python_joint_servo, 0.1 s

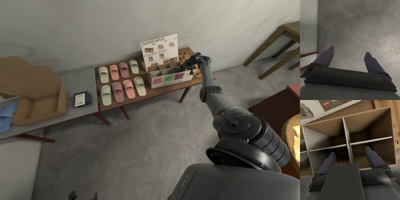R joints 25 45 43 42 -43 -60 20, 446 -815 897, 35 -23 -91, -55 -84 0, 94. L joints -29 7 0 133 30 -83 121, 326 328 867, 35 14 -93, -48 -82 -30, 94. Torso joints 470. Base. Head -49 60. Camera 204 -50 1586, 33 -37 -87, -75 -66 0
right.servo_j([0.429, 0.786, 0.758, 0.739, -0.757, -1.054, 0.354])
right.gripper.move(0.094)
left.servo_j([-0.505, 0.119, -0.002, 2.322, 0.532, -1.450, 2.110])
left.gripper.move(0.094)
torso.move(0.470)
base.move(0.000, 0.000, 0.000)
head.move(-0.848, 1.051)

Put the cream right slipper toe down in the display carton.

right.servo_j([0.432, 0.786, 0.768, 0.755, -0.773, -1.073, 0.364])
left.servo_j([-0.505, 0.119, -0.003, 2.322, 0.532, -1.450, 2.111])
